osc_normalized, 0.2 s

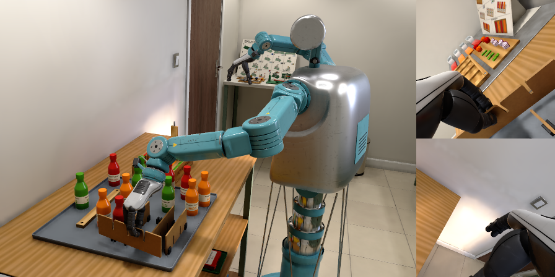R 493 -244 323, 0 0 -100, 100 0 0, 96, tips 15 -12 123, 21 106 124, 4 106 125. L 239 747 92, -2 6 -100, 17 -98 -6, 0, tips 15 -40 124, 21 -53 126, 4 -55 125. Base. Camera -379 1369 664, 51 -79 -33, -83 -55 4

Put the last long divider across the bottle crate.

[0.000, 0.000, 0.000, 0.000, 0.000, 0.000, -1.00, 0.000, 0.000, 0.000, 0.000, 0.000, 0.000, 0.000, 0.000, 0.000, 0.007, -0.013, 0.275, 0.000, -0.001, -0.007, 1.00, 0.000, 0.000, 0.000, 0.000, 0.000, 0.000, 0.000, 0.000, 0.000, 0.000, 0.000, 0.000]
